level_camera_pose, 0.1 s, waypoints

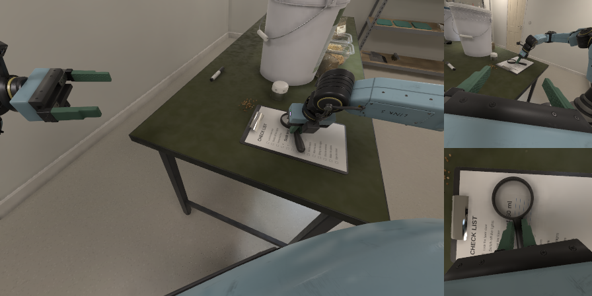R 245 396 430, 2 91 41, 100 1 -8, 17. L -263 206 340, 97 10 20, 19 10 -98, 110. Camera 418, 0 75 66, 100 0 0
R561599358502591541600501492017 L434552335597510520519510402110

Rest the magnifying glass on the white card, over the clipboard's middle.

R561599358502591541600501492036 L434551335
